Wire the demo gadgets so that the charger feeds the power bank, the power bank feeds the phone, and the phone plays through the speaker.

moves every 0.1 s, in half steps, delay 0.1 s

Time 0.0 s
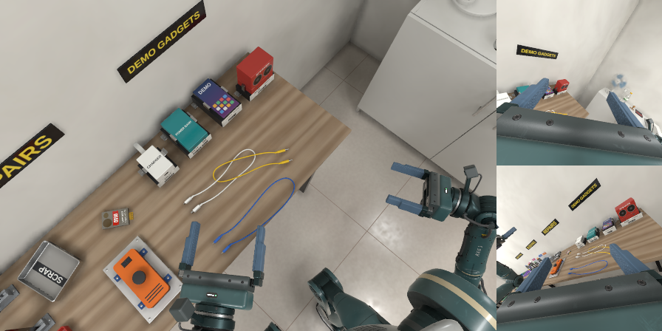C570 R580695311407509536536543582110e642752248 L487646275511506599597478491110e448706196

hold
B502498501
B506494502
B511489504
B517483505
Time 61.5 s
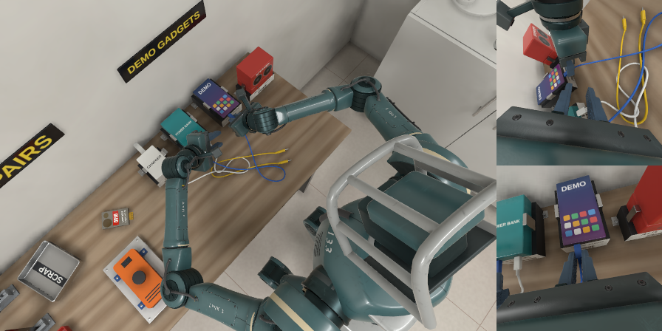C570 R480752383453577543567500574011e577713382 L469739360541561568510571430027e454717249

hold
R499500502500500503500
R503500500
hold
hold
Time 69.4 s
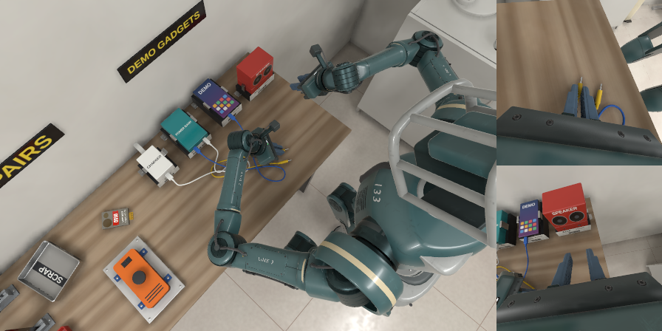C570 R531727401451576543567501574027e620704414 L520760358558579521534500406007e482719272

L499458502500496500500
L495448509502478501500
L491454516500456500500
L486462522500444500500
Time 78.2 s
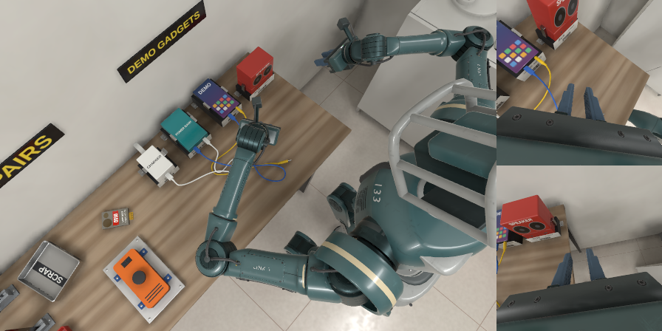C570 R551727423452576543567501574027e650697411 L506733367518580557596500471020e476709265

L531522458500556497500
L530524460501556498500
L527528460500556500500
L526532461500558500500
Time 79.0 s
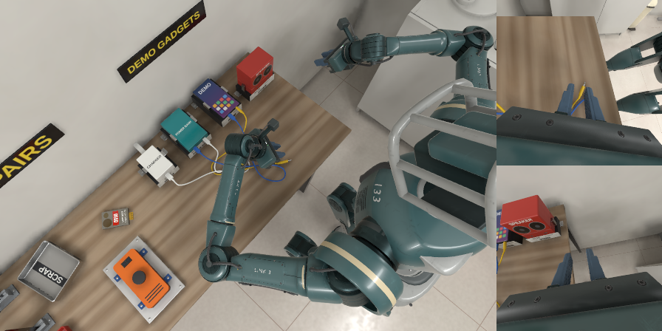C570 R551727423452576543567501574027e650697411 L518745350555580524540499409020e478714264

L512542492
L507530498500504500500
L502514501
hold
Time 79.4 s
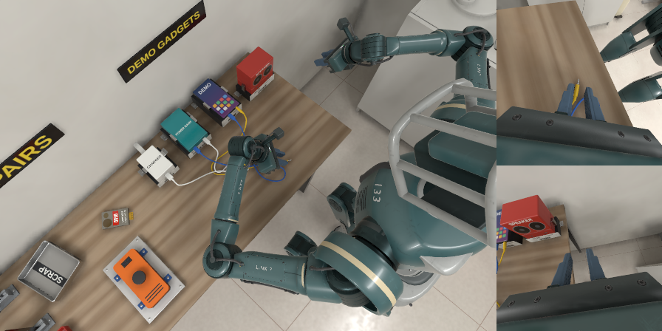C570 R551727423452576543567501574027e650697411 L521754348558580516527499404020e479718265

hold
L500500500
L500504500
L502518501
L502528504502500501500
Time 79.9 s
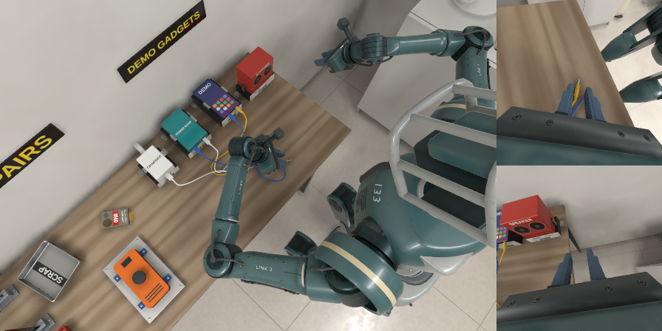C570 R551727423452576543567501574027e650697411 L521755348558580516527499404020e479718265

L503530503
L502524501
L500512500
hold
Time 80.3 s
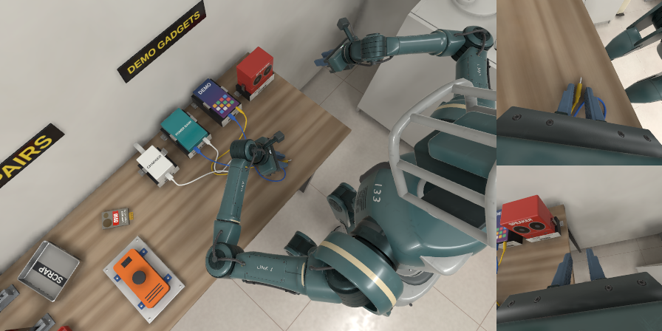C570 R551727423452576543567501574027e650697411 L522760348558580516527500404020e481720265

L500500500500500500479
hold
hold
hold
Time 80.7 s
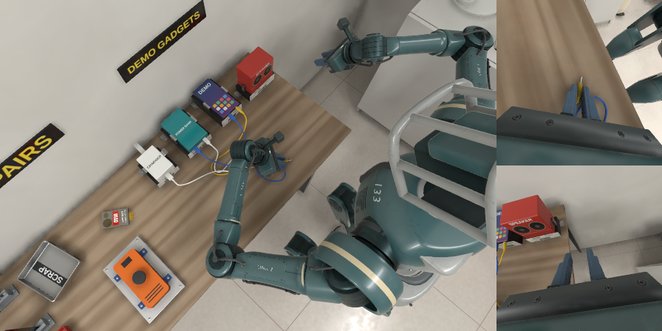C570 R551727423452576543567501574027e650697411 L522761348558580516527500404010e481720265

hold
hold
L500478500
L500456503500496500500
L499438513500480500500
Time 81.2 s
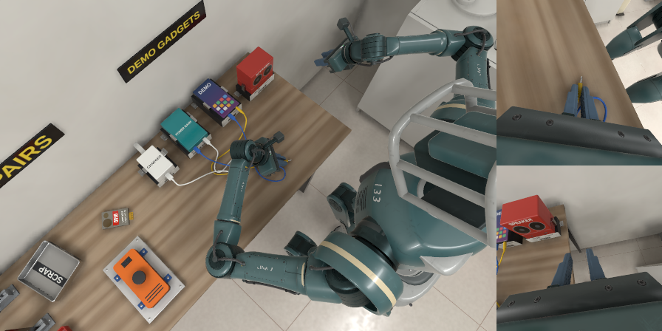C570 R551727423452576543567501574027e650697411 L522759348558580516527500404007e480720265

L502436525500464500500
L501444535500452500500
L500454543500446500500
L499464547500444500500
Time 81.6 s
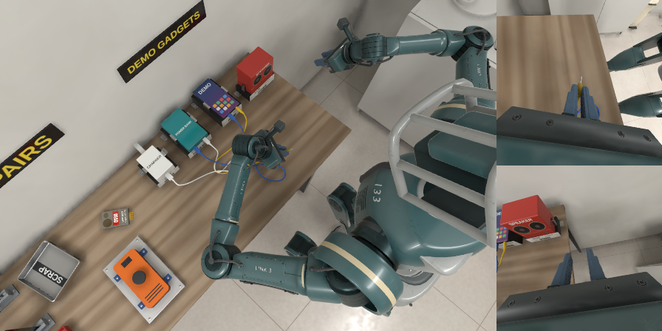C570 R551727423452576543567501574027e650697411 L522747353553580529548500412007e478716265

L499468552502442501500
L499474552502442501500
L498480554500442500500
L495486557501442498500
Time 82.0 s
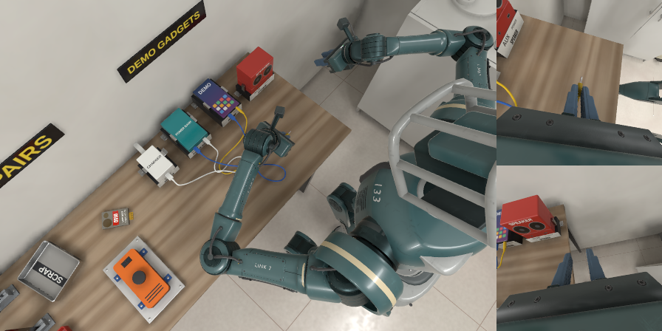C570 R551727423452576543567501574027e650697411 L522740363536580548579501439007e478713268

L494492559500442500500
L492500557502442501500
L491506556502442501500
L491512553500442500500
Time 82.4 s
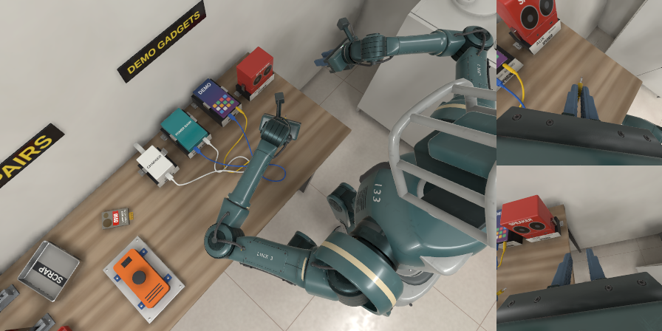C570 R551727423452576543567501574027e650697411 L521738375514580559597500476007e481713278

L489514552500444500500
L486518549500444500500
L485520548500442500500
L484522545502442501500
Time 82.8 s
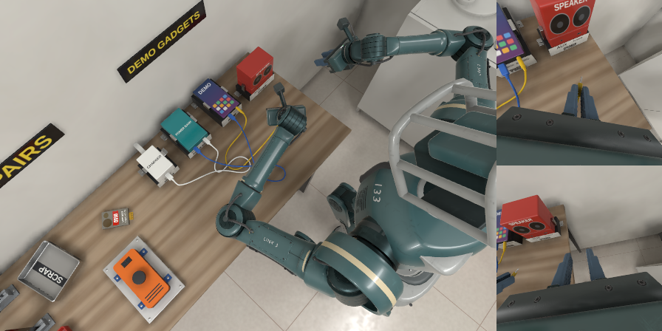C570 R551727423452576543567501574027e650697411 L518741386490580560599500516007e488716290

L483524544502442501500
L479524542500442500500e544484562
L476522543500446500500e538462563
L469518545500456500500e532450557
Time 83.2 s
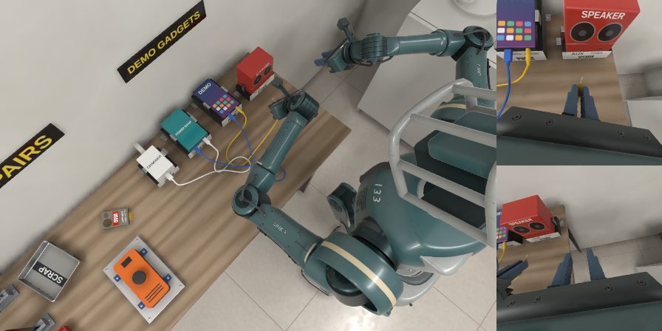C570 R551727423452576543567501574027e650697411 L515746396467580550583500555007e497716303

L466516545500466500500e530452548
L468508536500482500500e520466531
L475500526
L484498512
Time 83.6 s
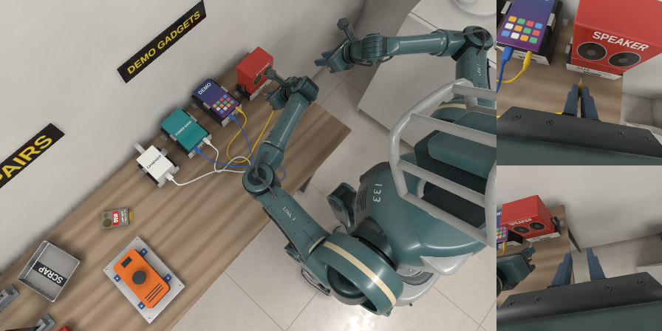C570 R551727423452576543567501574027e650697411 L508750404455580540567500574007e504707313

hold
hold
hold
L502502501
L499502504
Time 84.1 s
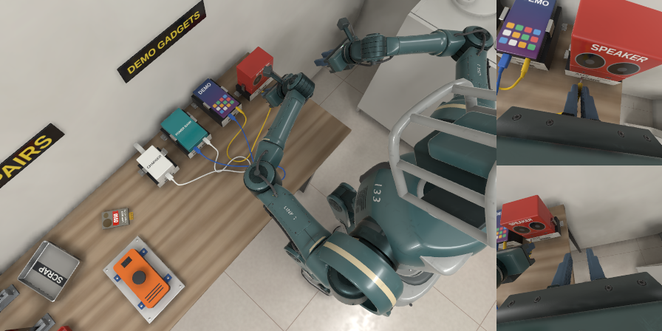C570 R551727423452576543567501574027e650697411 L506749406455580540567500574007e504706314

L496500507
L496500507
L496500507
L493500508
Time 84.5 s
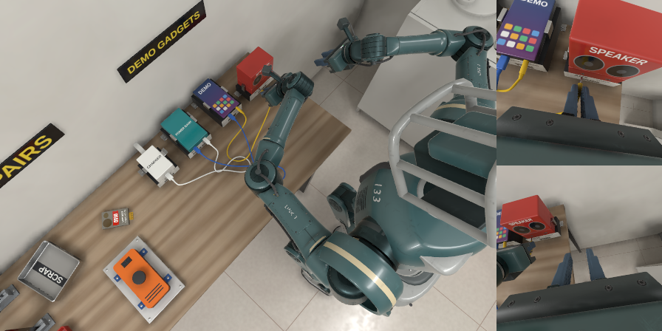C570 R551727423452576543567501574027e650697411 L506750407455580540567500574007e505706315

L492498506
L492500506
L493500508
L493500508
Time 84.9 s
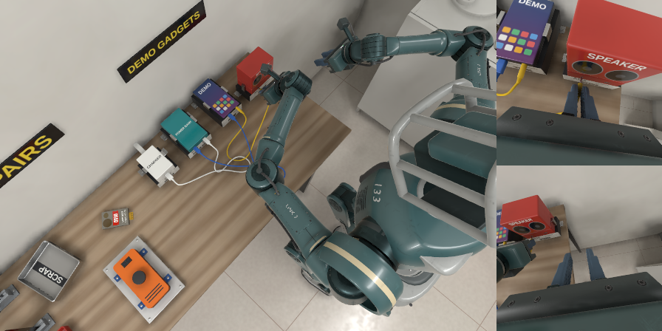C570 R551727423452576543567501574027e650697411 L504750409456580540567500574007e505705315

L492500509502500501500
L489500509
L489500509
L488500511
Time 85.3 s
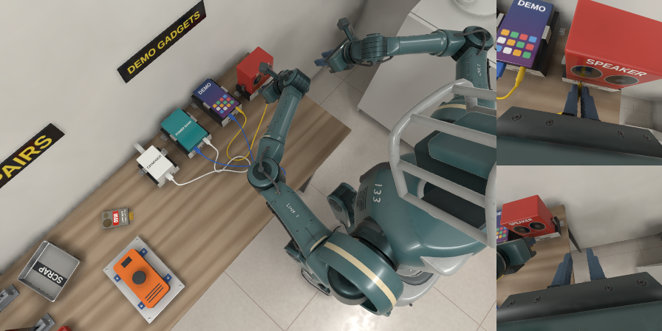C570 R551726423452576543567501574027e650697411 L503750410455580540567500574007e506705316

L487500512
R499502502 L485500514
L481500515
L482500514
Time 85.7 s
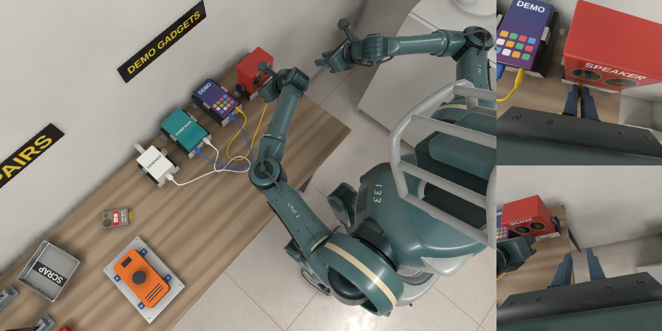C570 R551726423451576543567501574027e650697411 L502749411456581539567501574007e507704317

L481500515
L479500518
L477500520
L497504503500500500500
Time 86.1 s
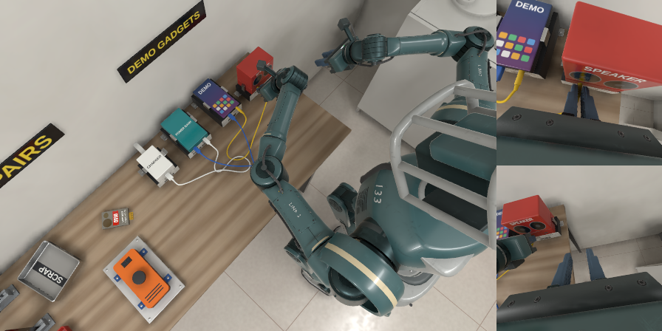C570 R551726423451576543567501574027e650697411 L502750411456581538567501574007e508704317

hold
hold
hold
hold
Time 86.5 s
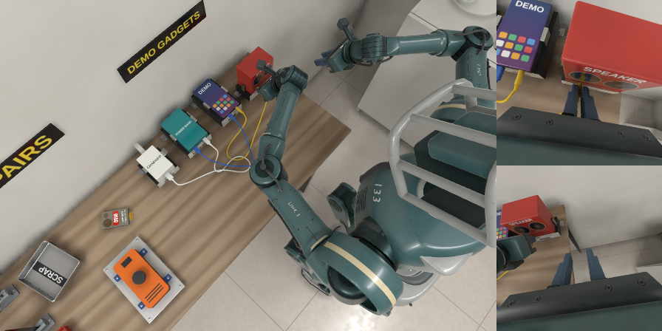C570 R551726423452576543567501574027e650697411 L502750411457582538567501574007e508704317

hold
L500504500
L503502500
L504502498
hold
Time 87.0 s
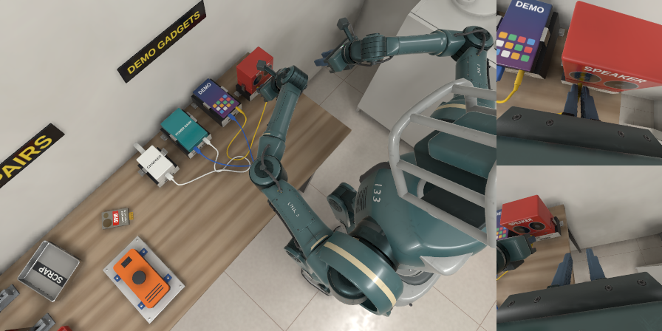C570 R551727423452576543567501574027e650697411 L502750411456581538567501574007e507704317

hold
L500500500500500500500
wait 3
L500500500500500500513
hold
hold
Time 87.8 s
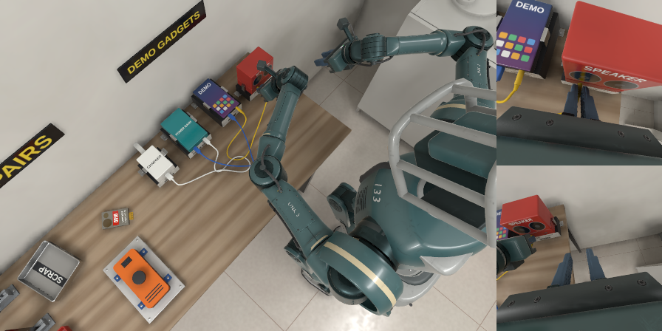C570 R551727423452576543567501574027e650697411 L502750411456581538567501574009e507704317

hold
L501498498
L507486495
L513470488498500499500
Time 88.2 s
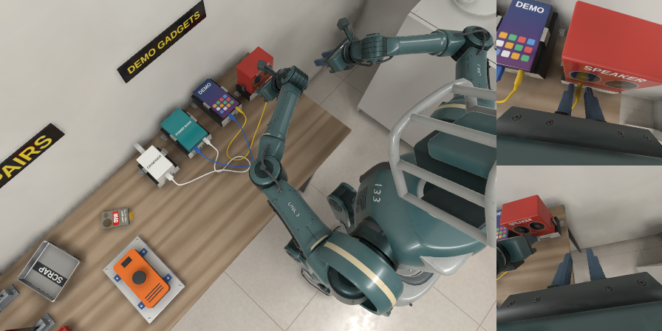C570 R551727423452576543567501574027e650697411 L502750411456581538567501574020e507704317

L525448477
L535432469500500500539
L544430462
L548436454
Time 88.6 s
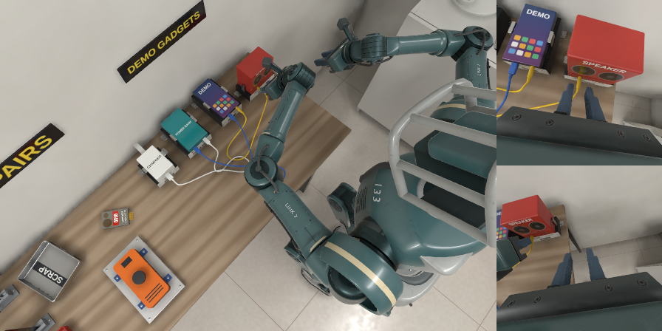C570 R551727423452576543567501574027e650697411 L507740406456581538567501574027e504701316

L545448457
L537456464
L528468474e493474499
L521478482e493470499
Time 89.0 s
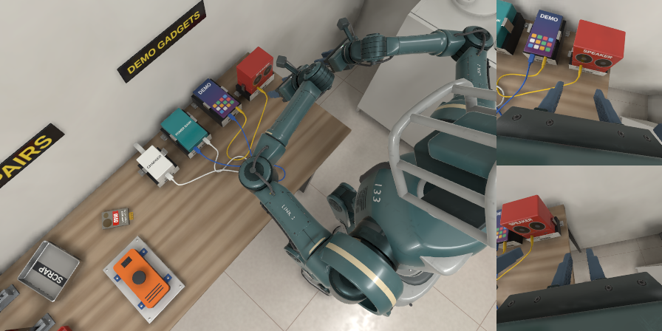C570 R551727423452576543567501574027e650697411 L516728398456581539567501574059e501697314

L511486491
L504496495
hold
hold
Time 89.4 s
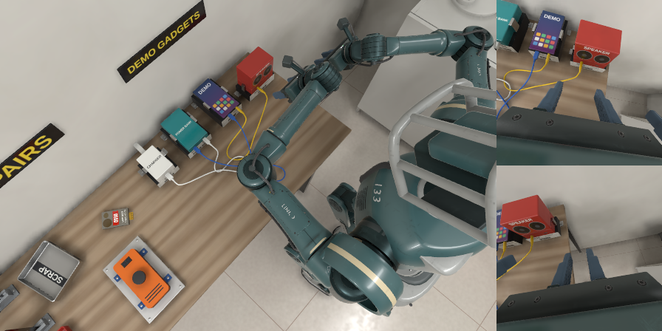C570 R551727423452576543567501574027e650697411 L519725395456581538567501574059e500693314

hold
hold
hold
hold
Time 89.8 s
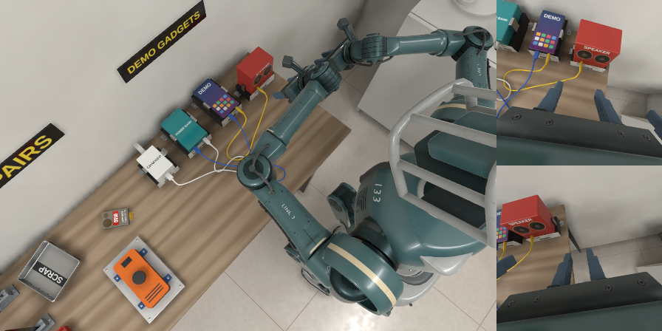C570 R551727423452576543567501574027e650697411 L519725395456581538567501574059e500693314

hold
hold
hold
hold
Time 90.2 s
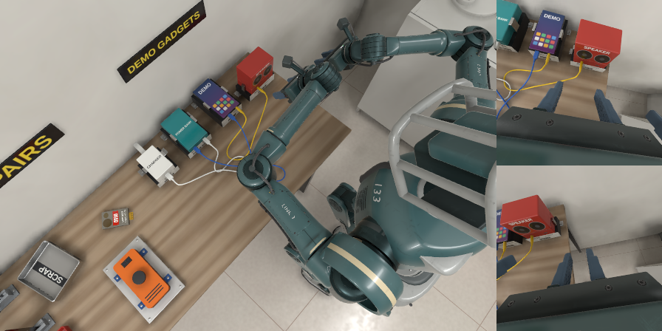C570 R551727423452576543567501574027e650697411 L519725395456581538567501574059e500693314

done
